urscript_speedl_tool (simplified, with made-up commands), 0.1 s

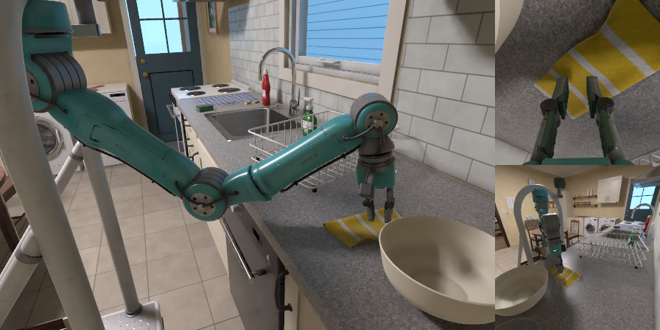R 281 380 561, 20 98 2, -86 17 49, 22. Camera 1339, -2 41 91, 100 4 0

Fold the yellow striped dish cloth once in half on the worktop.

speedl(in_tool([-0.061, -0.063, 0.002, -0.26, 0.26, -1.03]), a=5)
rq_move(197)
